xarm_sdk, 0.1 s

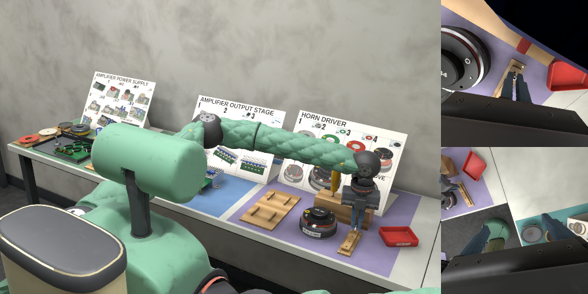R 645 -513 335, 0 0 -100, 0 -100 0, 110. L 769 -233 50, 0 0 -100, 30 -95 0, 8. Camera -435 -538 828, 75 52 -40, 57 -82 0
right.set_servo_cartesian([644.7, -512.5, 335.4, -179.9, 0.2, 0.0])
right.set_gripper_position(850)
left.set_servo_cartesian([768.8, -232.8, 50.4, -179.9, 0.0, 17.6])
left.set_gripper_position(62)

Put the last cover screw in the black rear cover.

right.set_servo_cartesian([644.4, -512.5, 335.6, -179.9, 0.1, 0.1])
left.set_servo_cartesian([757.5, -227.3, 89.7, -179.8, 0.1, 23.1])
left.set_gripper_position(41)
